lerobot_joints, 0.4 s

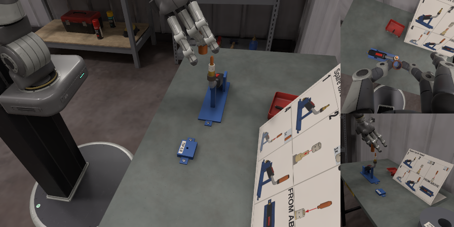R joints 18 2 21 108 -14 47 72, 634 24 301, 50 2 -87, 14 -99 6, 18, tips 0 -23 174, 30 94 177, 0 19 176, -30 96 176. Torso joints 663. Camera 708 -630 629, -21 71 -68, 98 19 -9
{"j1.pos": 17.9, "j2.pos": 2.0, "j3.pos": 20.7, "j4.pos": 107.6, "j5.pos": -13.6, "j6.pos": 47.1, "j7.pos": 72.2, "grip.pos": 12, "thumb_x.pos": 0.0, "thumb_y.pos": -22.9, "thumb_z.pos": 174.3, "index_x.pos": 30.3, "index_y.pos": 94.3, "index_z.pos": 176.6, "middle_x.pos": 0.0, "middle_y.pos": 18.8, "middle_z.pos": 176.3, "ring_x.pos": -30.3, "ring_y.pos": 96.1, "ring_z.pos": 175.7, "t1.pos": 663.1}

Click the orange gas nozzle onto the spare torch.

{"j1.pos": 17.6, "j2.pos": 3.4, "j3.pos": 20.7, "j4.pos": 106.3, "j5.pos": -14.4, "j6.pos": 47.1, "j7.pos": 72.8, "grip.pos": 2, "thumb_x.pos": 0.0, "thumb_y.pos": 5.1, "thumb_z.pos": 161.3, "index_x.pos": 30.3, "index_y.pos": 94.0, "index_z.pos": 176.8, "middle_x.pos": 0.0, "middle_y.pos": -24.2, "middle_z.pos": 151.3, "ring_x.pos": -30.3, "ring_y.pos": 94.5, "ring_z.pos": 176.3, "t1.pos": 663.2}
